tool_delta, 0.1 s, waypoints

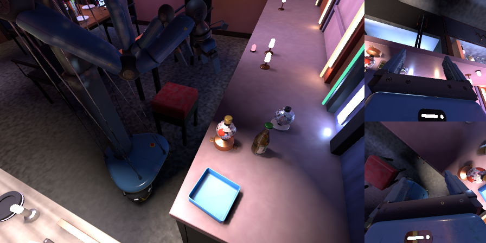R 101 417 696, 29 96 6, 40 -6 -91, 94. L 0 473 860, 38 91 -14, 33 0 94, 94. Base. Camera 659, -4 74 67, 100 5 0

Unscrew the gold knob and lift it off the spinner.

R500501500501500499500 L500500500 B559477428
